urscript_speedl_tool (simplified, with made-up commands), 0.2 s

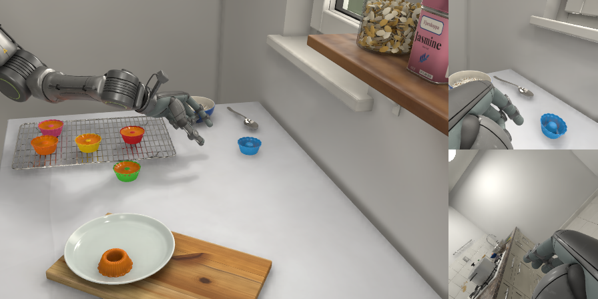R -632 299 155, 99 7 -13, -13 -1 -99, 114, tips 18 -13 147, 25 124 148, 5 125 149, -15 125 145, -33 123 122. L -23 545 1119, 71 69 -11, -20 5 -98, 51, tips 18 -8 148, 18 -103 149, 8 -52 88, -12 -48 78, -25 -46 71. Camera 629, 3 47 88, 100 -5 0

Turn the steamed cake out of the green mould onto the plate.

right: speedl(in_tool([-0.001, 0.002, 0.000, 0.00, 0.00, 0.00]), a=5)
right: rq_move(0)
right: set_thumb([0.000, 0.000, 0.000])
right: set_index([0.000, 0.000, 0.000])
right: set_middle([0.000, 0.000, 0.000])
right: set_ring([0.000, 0.000, 0.000])
right: set_little([0.000, 0.000, 0.000])
left: speedl(in_tool([-0.137, 0.167, -0.156, 0.40, -0.12, -0.36]), a=5)
left: rq_move(140)
left: set_thumb([0.000, 0.000, 0.000])
left: set_index([0.000, 0.000, 0.000])
left: set_middle([0.000, 0.000, 0.000])
left: set_ring([0.000, 0.000, 0.000])
left: set_little([0.000, 0.000, 0.000])
